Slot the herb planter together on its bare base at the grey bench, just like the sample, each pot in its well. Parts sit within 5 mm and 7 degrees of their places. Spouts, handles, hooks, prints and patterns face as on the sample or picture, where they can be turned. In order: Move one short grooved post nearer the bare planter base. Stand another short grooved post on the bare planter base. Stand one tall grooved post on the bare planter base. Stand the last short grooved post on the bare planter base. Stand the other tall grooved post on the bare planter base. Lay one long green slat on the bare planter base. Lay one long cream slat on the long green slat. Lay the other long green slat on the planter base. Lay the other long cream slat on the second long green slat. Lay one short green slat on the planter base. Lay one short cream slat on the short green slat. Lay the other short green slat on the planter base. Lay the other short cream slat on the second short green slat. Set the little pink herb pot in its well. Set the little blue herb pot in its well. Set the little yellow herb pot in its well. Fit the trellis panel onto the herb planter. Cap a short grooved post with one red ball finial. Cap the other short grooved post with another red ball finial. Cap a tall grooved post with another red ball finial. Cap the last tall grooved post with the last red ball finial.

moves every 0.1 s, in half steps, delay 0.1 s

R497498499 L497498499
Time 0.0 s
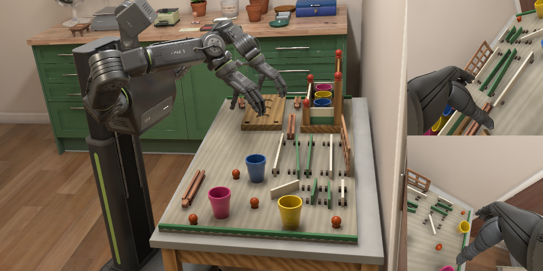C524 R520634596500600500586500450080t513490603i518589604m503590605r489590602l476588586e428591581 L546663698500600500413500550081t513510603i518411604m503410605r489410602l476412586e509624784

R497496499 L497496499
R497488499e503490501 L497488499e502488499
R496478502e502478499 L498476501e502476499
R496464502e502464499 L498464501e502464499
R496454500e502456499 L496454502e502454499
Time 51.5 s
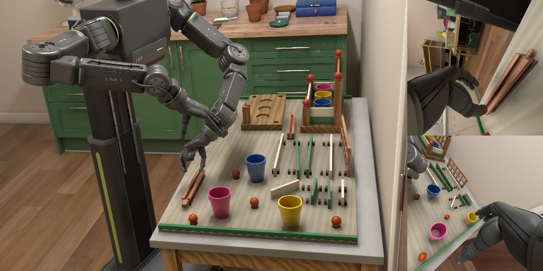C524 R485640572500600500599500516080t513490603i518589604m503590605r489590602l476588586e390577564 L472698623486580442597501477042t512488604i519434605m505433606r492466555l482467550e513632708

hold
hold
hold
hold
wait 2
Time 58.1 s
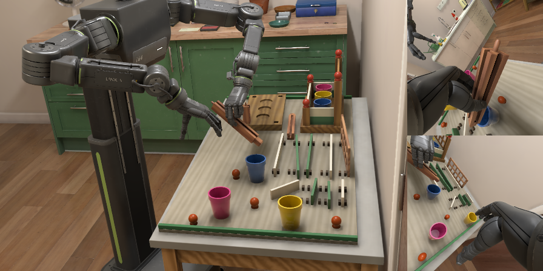C524 R485640572500600500599500516080t513490603i518589604m503590605r489590602l476588586e390577564 L512666650503600494556503582021t514481606i517447606m503447607r492466555l482467550e533600741

L548486555508460518500
L547488558508460518500
L547490558507460519500
L545492559504460518500
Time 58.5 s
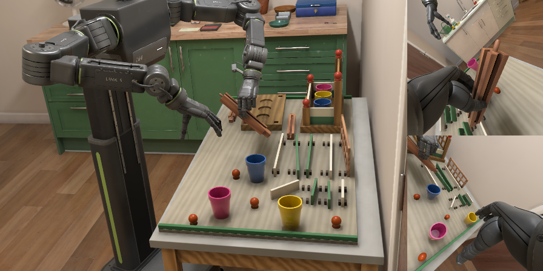C524 R485640572500600500599500516080t513490603i518589604m503590605r489590602l476588586e390577564 L521664659493600499533503594021t514481606i517447606m503447607r492466555l482467550e531597751

L545494559502460519500
L545496559502460519500
L544496561500458520500
L544498561500458520500
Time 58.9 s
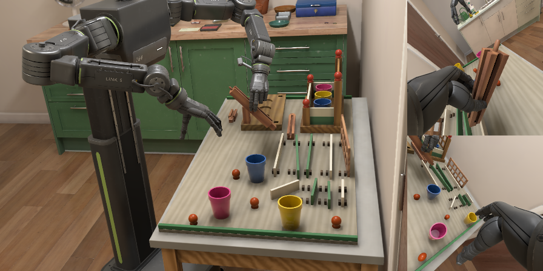C524 R485640572500600500599500516080t513490603i518589604m503590605r489590602l476588586e390577564 L529663670481598498508503600021t514481606i517447606m503447607r492466555l482467550e527596762

L542498562498458521500
L540500563496460520500
L539502566496460520500
L539504566495460518500
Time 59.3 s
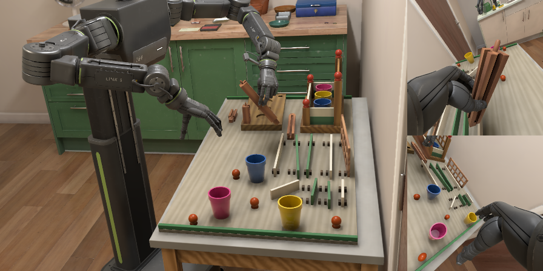C524 R485640572500600500599500516080t513490603i518589604m503590605r489590602l476588586e390577564 L537662682469595490479504598021t514481606i517447606m503447607r492466555l482467550e521594774

L539504566493458519500
L537506566491458518500
L536506567491460518500
L534508568490460516500
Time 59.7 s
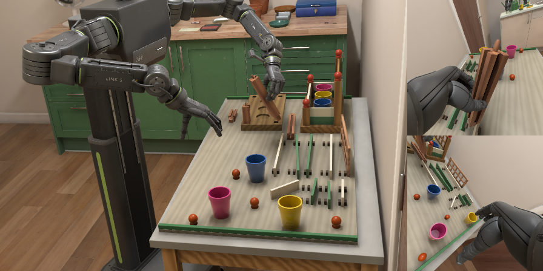C524 R485640572500600500599500516080t513490603i518589604m503590605r489590602l476588586e390577564 L544663693463590477454504589021t514481606i517447606m503447607r492466555l482467550e515593782

L531510567490460516500
L529512568487460515500
L526514570487460515500
L524516571486458513500
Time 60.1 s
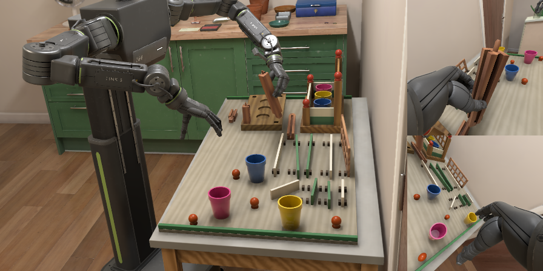C524 R485640572500600500599500516080t513490603i518589604m503590605r489590602l476588586e390577564 L549665703461584463436504577021t514481606i517447606m503447607r492466555l482467550e511592786

L522518571486458513500
L519518569484458512500
L515520570483460510500
L510524568482458508500
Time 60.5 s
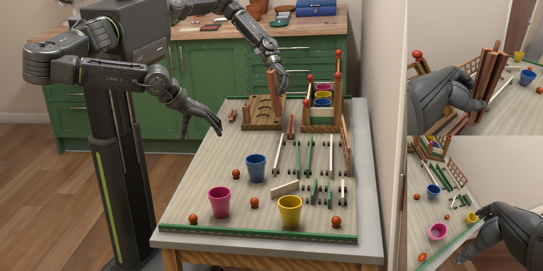C524 R485640572500600500599500516080t513490603i518589604m503590605r489590602l476588586e390577564 L554668715466577446418504557021t514481606i517447606m503447607r492466555l482467550e506591790

L505526568482458508500
L500530566481458507500
L496530563483460506500
L494528554485466505500
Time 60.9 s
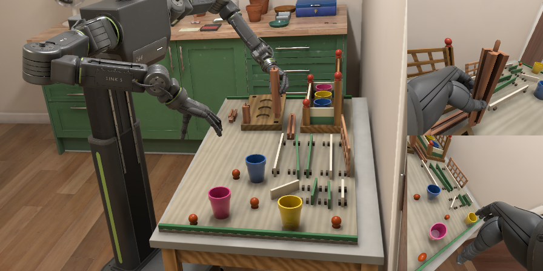C524 R485640572500600500599500516080t513490603i518589604m503590605r489590602l476588586e390577564 L556673728479568429405504532021t514481606i517447606m503447607r492466555l482467550e502590793

L493522541488474503500
L493514523494484501500
hold
hold
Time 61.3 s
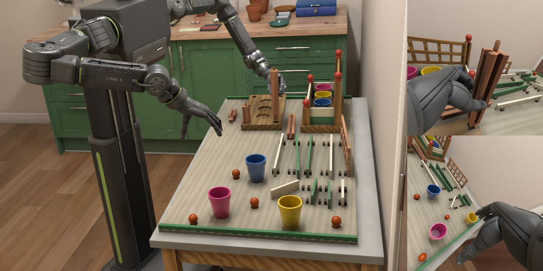C524 R485640572500600500599500516080t513490603i518589604m503590605r489590602l476588586e390577564 L555677734489563423402504518021t514481606i517447606m503447607r492466555l482467550e502591793

hold
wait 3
L497496499
hold
hold
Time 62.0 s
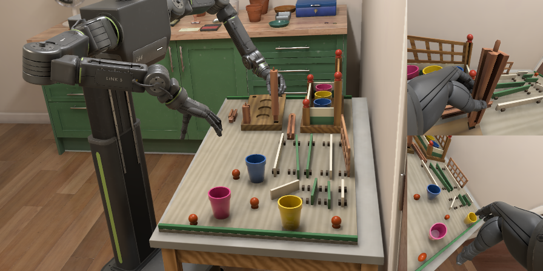C524 R485640572500600500599500516080t513490603i518589604m503590605r489590602l476588586e390577564 L555677734490563423402504517021t514481606i517447606m503447607r492466555l482467550e502591793

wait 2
L498504501
L498508501498500501500
L498512501
L498512501
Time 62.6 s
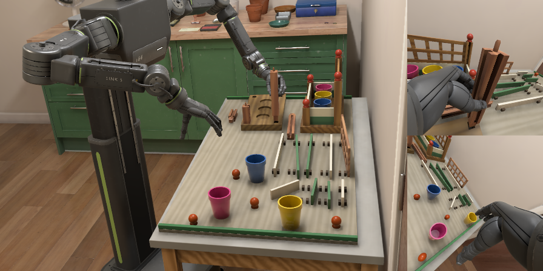C524 R485640572500600500599500516080t513490603i518589604m503590605r489590602l476588586e390577564 L555678734489562422401504517021t514481606i517447606m503447607r492466555l482467550e502591793

L496512502501498502500
L496512500
L497512499
L497510499
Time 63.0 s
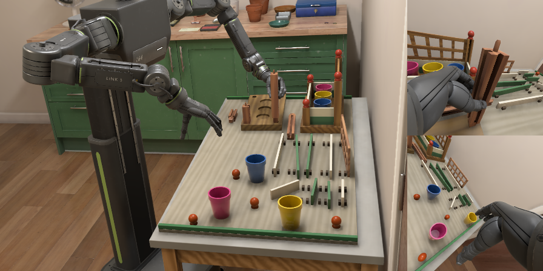C524 R485640572500600500599500516080t513490603i518589604m503590605r489590602l476588586e390577564 L555680734490562422401503516021t514481606i517447606m503447607r492466555l482467550e503593792

L498510501
L498514501
L498516501
L498520501
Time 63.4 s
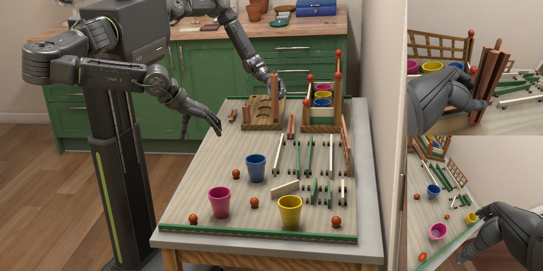C524 R485640572500600500599500516080t513490603i518589604m503590605r489590602l476588586e390577564 L555681734490562422401504516021t516480606i517447606m503447607r492466555l482467550e503595791

L496520502t495492498
L496520502t495488496
L496518502t495482494
L496518500t497473491
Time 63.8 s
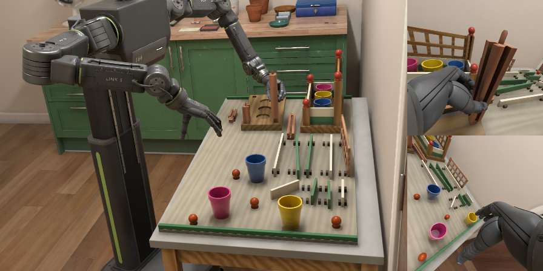C524 R485640572500600500599500516080t513490603i518589604m503590605r489590602l476588586e390577564 L555684734490562422401504516021t514484605i517450605m503450606r492466555l482467550e504597791

L496518500t498466488
L497516499t498466488
L501500502500500500500
L499498503
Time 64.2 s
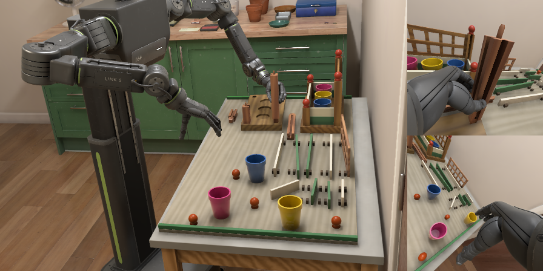C524 R485640572500600500599500516080t513490603i518589604m503590605r489590602l476588586e390577564 L555685734490562422401504516019t515478604i517446606m503446607r492466555l482467550e504598790

hold
hold
L496498500
hold
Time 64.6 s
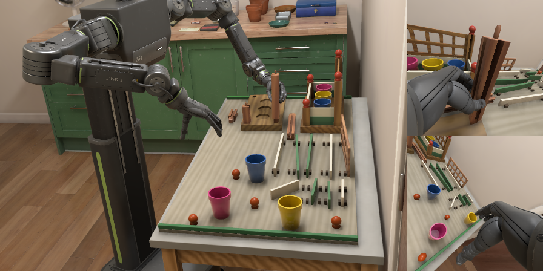C524 R485640572500600500599500516080t513490603i518589604m503590605r489590602l476588586e390577564 L555685734490562422401504515019t514478604i517446606m503446607r492466555l482467550e504597791

Lt499475491i500513496m501511495
Lt499489498i500505499m500505499
Lt500501500i500499500m499500500
Lt500501500m500499500
L497500499t500501500i500499500m500499500
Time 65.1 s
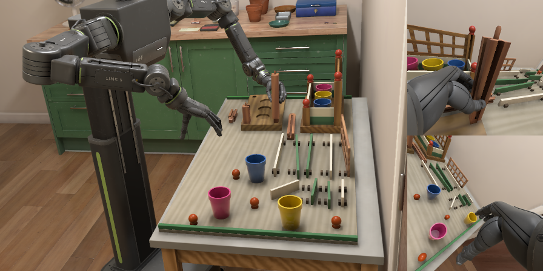C524 R485639572500600500599500516080t513490603i518589604m503590605r489590602l476588586e390577564 L555685734490562422401504515023t514480605i517444607m502444608r492466555l482467550e504597791

Lt500501500i499498500m500498500
Lt500504499i499495499m500496499
Lt500510500i501490499m501489498
L498498501t500511500i502490499m502490498
L499490512t499505500i503494499
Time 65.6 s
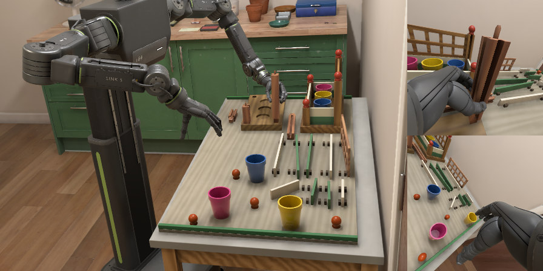C524 R485640572500600500599500516080t513490603i518589604m503590605r489590602l476588586e390577564 L555685734490562422401504516038t513487604i517437606m503437606r492466555l482467550e504597791

L499480522t499500500m502498499
L502474532m501500500
L503472534t500498500i501500500
L501480526m500501500
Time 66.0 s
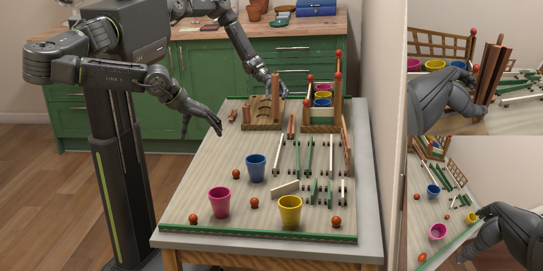C524 R485640572500600500599500516080t513490603i518589604m503590605r489590602l476588586e390577564 L556682737490562422401504516044t512489604i519433605m505433605r492466555l482467550e503595792

hold
hold
hold
hold
hold
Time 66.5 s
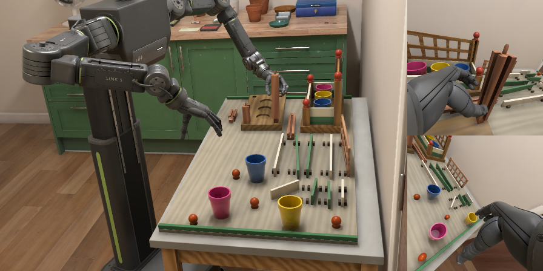C524 R485640572500600500599500516080t513490603i518589604m503590605r489590602l476588586e390577564 L556680741490562422401504516042t513488604i520433605m505433605r492466555l482467550e502592793

L513496514506506499500t500496500i500504500m500505500
L530494532512512497500t500490500i500510500m500510500
L552488555520522495500t500488500i500512500m500512500
L568478570524528495500t500489500i500512500m500512500
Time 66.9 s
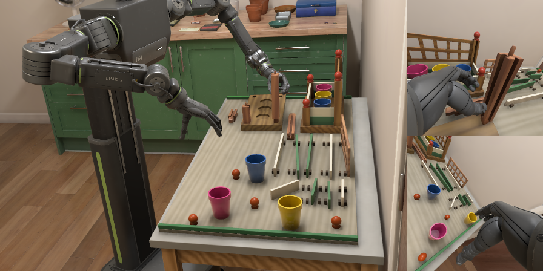C524 R485640572500600500599500516080t513490603i518589604m503590605r489590602l476588586e390577564 L560679745486566427403504523026t513480604i520441605m505442606r492466555l482467550e503593792

L575458576528532494500t500490500i500510500m500506500
L571438573530532493500t500497500i500505500m500506500
L555416556530532493500t500497500i500503500
L536398534529532491500t500496499i500502500m500503499
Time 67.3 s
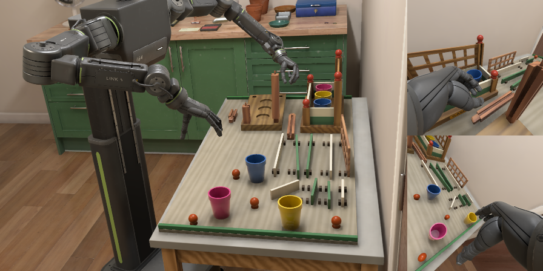C524 R485640572500600500599500516080t513490603i518589604m503590605r489590602l476588586e390577564 L572672757477577440408503540010t513473605i520450605m505450606r492466555l482467550e505593790

L514386507529532487500t501486495i499507497m500507496r500500498l500500499
L495384485528532485500t500498499i500502499m500501499r500501500l500501500
L478392466529530482500t501492497i499504498m500504498r500500499l500500499
L466402454528530480500t502488495i499506498m500506498r500500498l500500498
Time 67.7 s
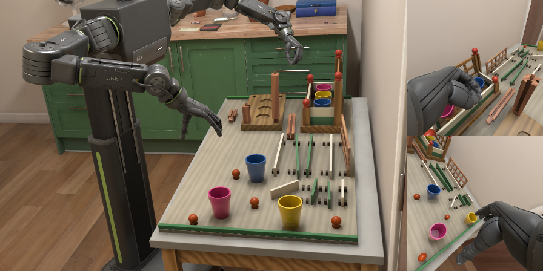C524 R485640572500600500599500516080t513490603i518589604m503590605r489590602l476588586e390577564 L574651758473589463419501559000t513465602i519454604m505455603r492467555l482468550e501583794

L455416441527528478500t502485493i498507497m499507496l501500498
L447432432525528477500t501491496i499505498m499504498r500500498l501499498
L441456424524528476500t499509504i501496502m500494503r500500502l500500502e466472516
L434484420522528476500r500500502
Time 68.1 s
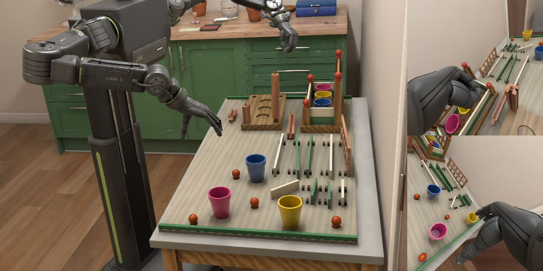C524 R485640572500600500599500516080t513490603i518589604m503590605r489590602l476588586e390577564 L566638747482597482430500572000t513462602i519455604m504456603r492466553l482467548e493575798

L434520425521528475500l500500501
L441548435520528476500t500503501r500500501l500500501
L457560454513524481500
L471554471508516488500
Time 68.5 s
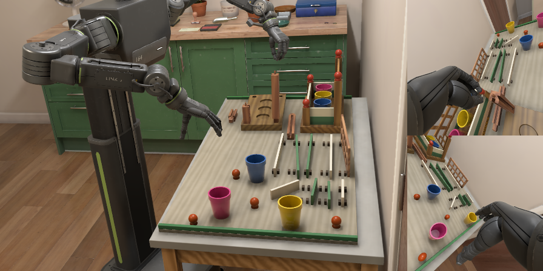C524 R485640572500600500599500516080t513490603i518589604m503590605r489590602l476588586e390577564 L557643737494600496442500581005t513470605i520452605m505451605r492466555l482467550e491573799

L485536487504508494500
hold
hold
hold
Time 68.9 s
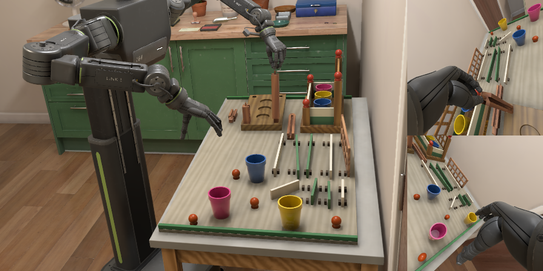C524 R485640572500600500599500516080t513490603i518589604m503590605r489590602l476588586e390577564 L555649734498600498446500584005t513470605i520452606m505451605r492466555l482467550e493574798

L496500502
L498510501
L498520501502500499500
L498528501
L496532500
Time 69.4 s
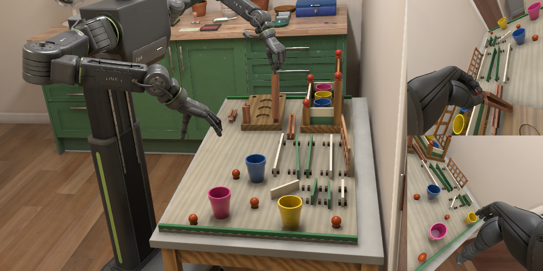C524 R485640572500600500599500516080t513490603i518589604m503590605r489590602l476588586e390577564 L555651734498600499446500584005t513470605i520452606m505451605r492466555l482467550e494575798

L495532498501498497500
L494530496501496497500
L490532498501496497500
L492532497501496497500t500501500
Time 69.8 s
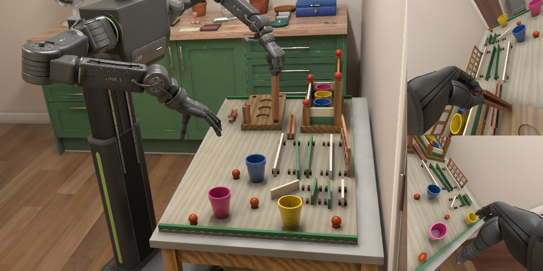C524 R484640572500600500599500516080t513490603i518589604m503590605r489590602l476588586e390577564 L554656733500600500444500583005t513469605i520451606m505451605r492466555l482467550e495576797

L496528500502498499500
L498524501
L499522503i499500500
L497520503
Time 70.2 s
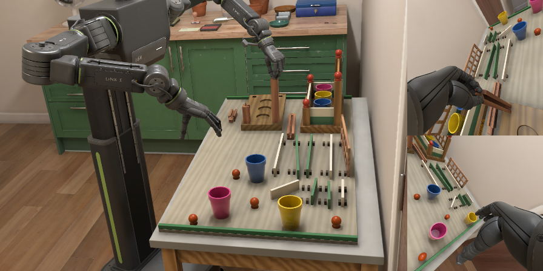C524 R485640572500600500599500516080t513490603i518589604m503590605r489590602l476588586e390577564 L554659733500600500444500583006t513470604i520452605m505452605r492466555l482467550e496577797

L497520503
L499520503
L499524503m501499500
hold
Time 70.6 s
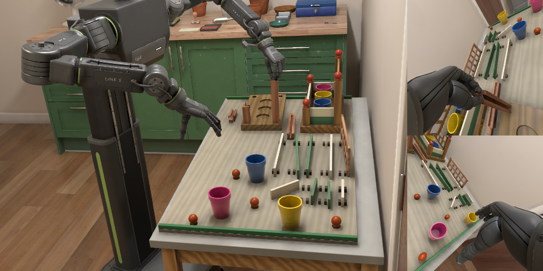C524 R484639572500600500599500516080t513490603i518589604m503590605r489590602l476588586e390577564 L553659733500600500444500583006t512470604i519452605m505452605r492466555l482467550e496577797

L500526504i501499500
hold
Lt501501501
hold
Lt501501501m499500500
L503502503
L503496503
L503486503t502502501
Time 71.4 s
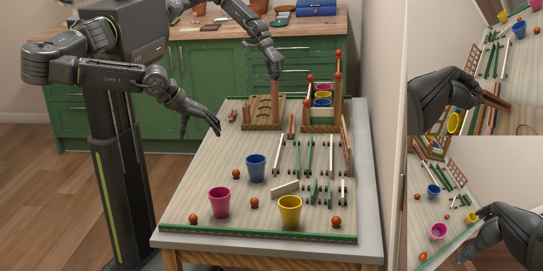C524 R484640572500600500599500516080t513490603i518589604m503590605r489590602l476588586e390577564 L553659733500600501444499583006t512469604i520451605m505451605r492466555l482467550e496577797

L500472504
L497460503t499500500
L495466503
L496482502t499499499
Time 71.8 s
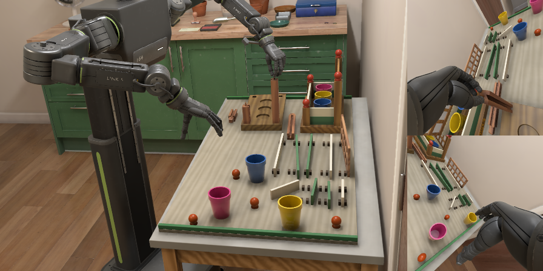C524 R485639572500600500599500516080t513490603i518589604m503590605r489590602l476588586e390577564 L554656733500600500444500583008t514471605i520451605m505451605r492466555l482467550e495575797

hold
hold
hold
hold
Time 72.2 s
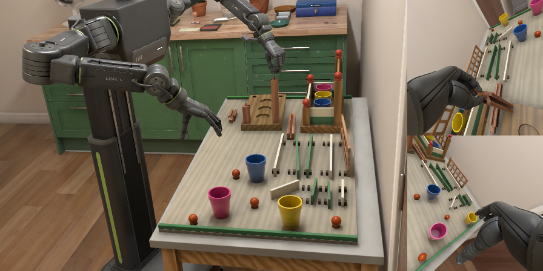C524 R485640572500600500599500516080t513490603i518589604m503590605r489590602l476588586e390577564 L554654734500600500444500583007t513470604i520451605m505451605r492466555l482467550e494575798

hold
hold
hold
hold
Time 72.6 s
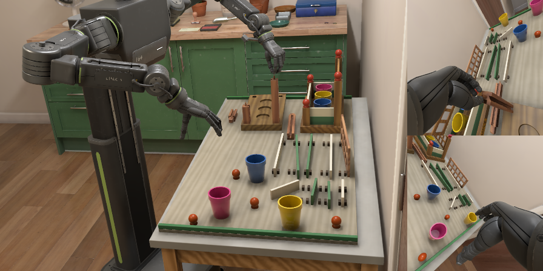C524 R485639572500600500599500516080t513490603i518589604m503590605r489590602l476588586e390577564 L554654734500600500444500583007t513470604i520451605m505451605r492466555l482467550e494575798

R498498501 L497502499
R498490501e502490499 Le504496498
R498480501e502480499 Le507490497
R498470501e502468499 Le511482495
R498462501e502462499 Le513480494
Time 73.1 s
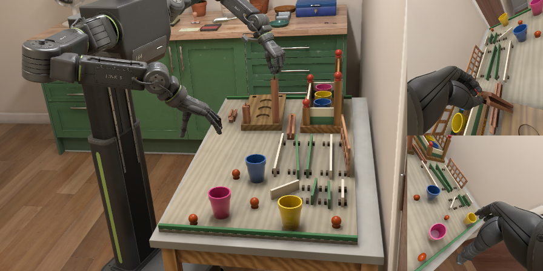C524 R485637572500600500599500516080t513490603i518589604m503590605r489590602l476588586e390574564 L554654733500600500444500583007t513470604i520451605m505451605r492466555l482467550e495573797

R498458501e502460499 Le515478493
R498458501e502458499 Le515476493
R496460502e502460499 L498498501e515478493
R496468500e502464499 Le511482495
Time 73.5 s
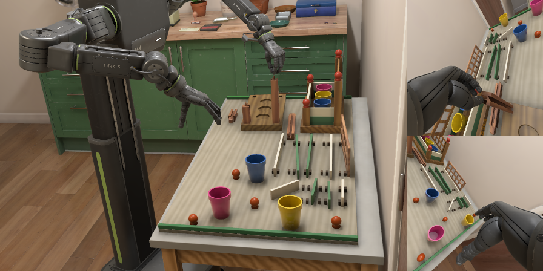C524 R485630572500600500599500516080t513490603i518589604m503590605r489590602l476588586e390569564 L554654733500600500444500583007t513470604i520451605m505451605r492466555l482467550e497570796

R496476500e500476500
Re500486500
R498494501 L498498501
hold
